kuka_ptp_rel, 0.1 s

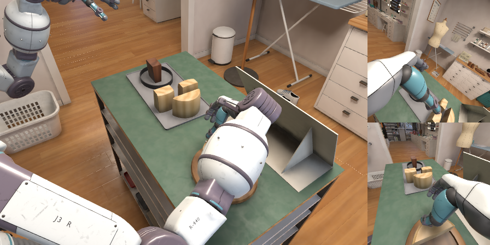R joints 49 49 -22 88 92 -79 -17, 678 -323 144, -31 35 -88, 76 65 -1, 66, tips 21 14 153, 30 101 155, 5 101 154. L joints 46 27 -7 137 25 -96 90, 650 177 420, 52 -63 -57, -77 -64 1, 119, tips 21 14 152, 30 -130 154, 6 -130 154. Torso joints 526. Base. Camera 162 -718 779, 50 51 -70, 71 -70 0

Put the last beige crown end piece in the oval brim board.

R: PTP_REL {A1 -1.14, A2 0.60, A3 0.04, A4 1.77, A5 -1.24, A6 2.89, A7 4.46}
R: GRIP(66.4)
L: PTP_REL {A1 -0.05, A2 0.01, A3 0.02, A4 -0.02, A5 0.01, A6 0.04, A7 -0.01}
